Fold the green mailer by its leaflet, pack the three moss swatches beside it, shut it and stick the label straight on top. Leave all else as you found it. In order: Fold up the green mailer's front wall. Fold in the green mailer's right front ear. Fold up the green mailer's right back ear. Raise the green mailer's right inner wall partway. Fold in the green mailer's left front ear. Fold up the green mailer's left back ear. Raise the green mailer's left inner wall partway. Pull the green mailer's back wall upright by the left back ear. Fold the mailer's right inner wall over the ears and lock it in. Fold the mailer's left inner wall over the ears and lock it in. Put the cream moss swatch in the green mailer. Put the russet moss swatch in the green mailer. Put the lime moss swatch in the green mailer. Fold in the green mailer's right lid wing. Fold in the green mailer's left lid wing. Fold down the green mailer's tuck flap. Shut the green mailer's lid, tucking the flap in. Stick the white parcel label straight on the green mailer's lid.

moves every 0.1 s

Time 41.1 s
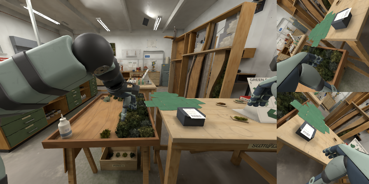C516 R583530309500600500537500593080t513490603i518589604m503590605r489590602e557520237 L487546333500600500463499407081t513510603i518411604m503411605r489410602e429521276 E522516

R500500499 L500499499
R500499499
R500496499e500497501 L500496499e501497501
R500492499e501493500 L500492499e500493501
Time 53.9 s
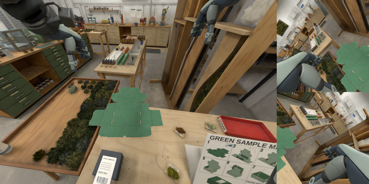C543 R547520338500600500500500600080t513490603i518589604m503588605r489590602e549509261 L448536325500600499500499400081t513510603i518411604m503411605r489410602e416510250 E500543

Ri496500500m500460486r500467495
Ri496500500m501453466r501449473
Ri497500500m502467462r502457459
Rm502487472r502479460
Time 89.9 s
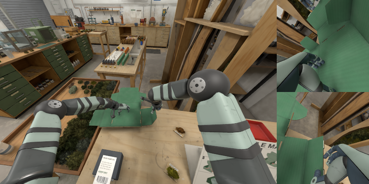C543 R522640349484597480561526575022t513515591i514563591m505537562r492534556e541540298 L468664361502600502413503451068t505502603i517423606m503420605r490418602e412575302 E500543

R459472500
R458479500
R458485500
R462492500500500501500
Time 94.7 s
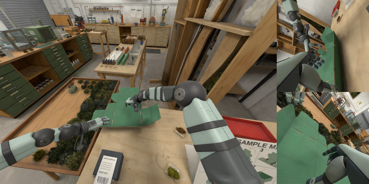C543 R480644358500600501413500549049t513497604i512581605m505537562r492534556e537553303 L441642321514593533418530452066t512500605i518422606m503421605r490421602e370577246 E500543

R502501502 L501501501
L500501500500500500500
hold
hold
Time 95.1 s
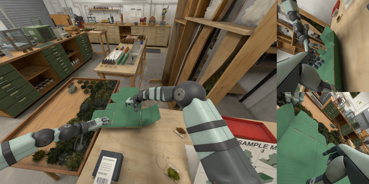C543 R480644358500600500413500549049t513497604i512581605m505537562r492534556e537554302 L441642320514593533418530452066t512500605i518422606m503421605r490421602e370577244 E500543

L501498498
R502499498
R502498498 L502498499
R502498497 L502498498
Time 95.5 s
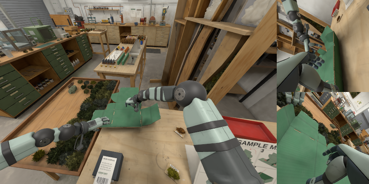C543 R480644357500600500413500549049t513497604i512581605m505537562r492534556e537553301 L441642320514593533418530452066t512500605i518422606m503421605r490421602e370577245 E500543

R501498497
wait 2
L501499499
hold
Rt500499500i501502500m500500507r500500502
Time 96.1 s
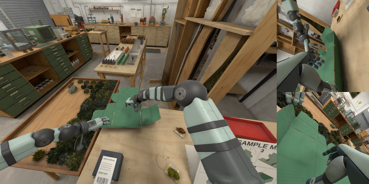C543 R480644357500600500413500549049t513497604i513581605m505537562r492534556e537553301 L441642320514593533418530452066t512500605i518422606m503421605r490421602e370577244 E500543

Rt500496500i503505500m499508525r500498516
Rt500493500i504507500m498531539r498516538
Rt500493499i504505499m499550533r497544543
Rm499538518r498556528
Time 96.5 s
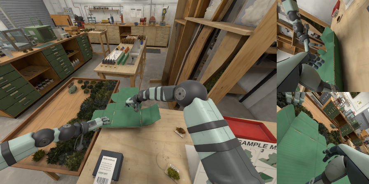C543 R480644357500600500413500549077t513490603i517587605m503573605r489559601e537553301 L441642320514593533418530452066t512500605i518422606m503421605r490421602e370577244 E500543

Rm500523503r500536510
Rm500511500r501517499
Rm500507499r500508498
hold
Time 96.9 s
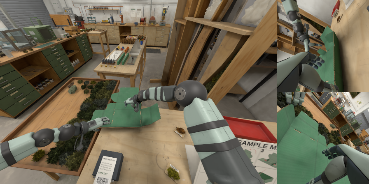C543 R480644357500600500413500549080t513489603i517585605m503589605r490588602e537553301 L441642320514593533418530452066t512500605i518422606m503421605r490421602e370577244 E500543

hold
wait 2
Lt500501500i500499500m500502500
Lt500503500i498496500m500516496r500509499
Lt500507499i497492499m501533483r500528491
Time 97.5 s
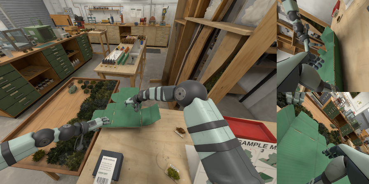C543 R480644357500600500413500549080t513489603i517585605m503590605r489590602e537553301 L441642320514593533418530452064t512502604i517419606m503431603r490427602e370577244 E500543

Lt500509499i496491498m502535468r501541471
Lt500508499m502524467r502534460
Li498497499m501510478r502516465
hold
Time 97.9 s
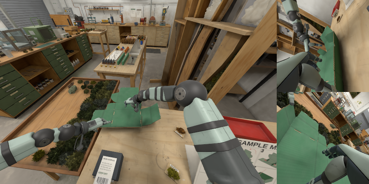C543 R480644357500600500413500549080t513489603i517586605m503590605r489590602e537553301 L441642320514593533418530452061t512511603i513411604m505462567r492466560e370577244 E500543

Lm500502494
Lm500501496r500500497
hold
Lr500500499
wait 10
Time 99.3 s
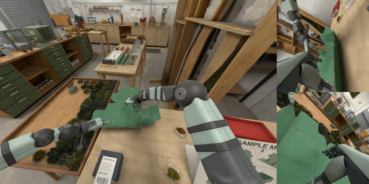C543 R480644357500600500413500549080t513489603i517587605m503590605r489590602e537553301 L441642320514593533418530452061t512511603i513411604m505464563r492466555e370577244 E500543

hold
hold
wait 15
R501508497t500507501i500498500m500497500r500497500 L501499498t500498501i500507502
R501517495t500509501i500495500m500495500r500494500 L500499497t500495502i500510499
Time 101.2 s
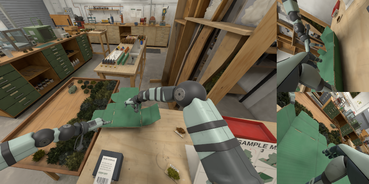C543 R480646357500600500413500549080t513493604i517585606m503588605r489588602e537553302 L441642320514593533418530452058t512510603i513415605m505464563r492466555e370577244 E500543

R501521494500499500500t500507501i500496500m500494500 L500500497t500492501
R501520494i500500499m500494500r500495500 L500500497t500495501i500504497
R501521494r500496500 Lt500496498
R501521494 L501499497t500495499i500502500
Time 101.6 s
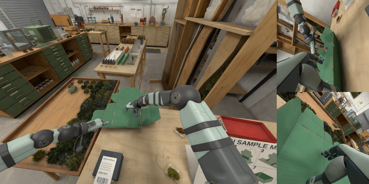C543 R480655354500600500413500549070t513497604i517579607m503581605r489582602e536559303 L441642319514593533418530452047t513502604i513422602m505464563r492466555e370578243 E500543

R500521494500500500500t500502500i500507498 L500499497500499500500t500488501i500510500m500500498r500500499
R500520495t500508501i500504499m500498500 L500499497t500499498i500499499m500500499r499500500
R501517495t499500500i501504498m500499500 Lt500498500i500502500r499500500
R501512496t500498500i501501499 Lt500505498i500494500m500500501r500500501
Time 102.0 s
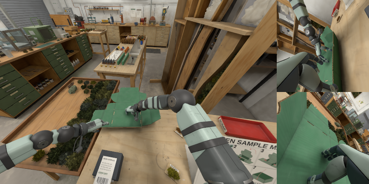C543 R480663353500600500413500549067t513501605i517581607m503580605r489581602e535565304 L441642318514593533418530451041t513497603i513425602m505464562r491466555e369579242 E500543

R501510497500500500500i500501499m500501500 Lt499503498
R502513496i500502499
R503513495
Lt501500499
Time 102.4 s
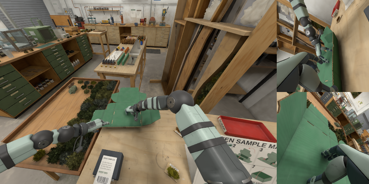C543 R479663354500600501413499549067t512499604i517579607m503579604r489581602e535566306 L441642319514593533418530451045t512500601i513421602m505464562r492466556e369579244 E500543

Ri501503498
Ri501504497
Rt501499500i501505496m500503501
Rt501498500i501505496m500504501
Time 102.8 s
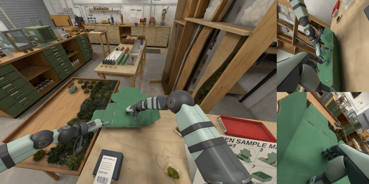C543 R479663354500600501413499549069t512499604i518582604m503579604r489581602e535566306 L441642319514593533418530451045t513499601i513421602m505464562r492466556e369579244 E500543

Ri500501498 L500500501
R504513495i500498501 L500501502
Rt502498500i500497502m501505502
Rm501506502
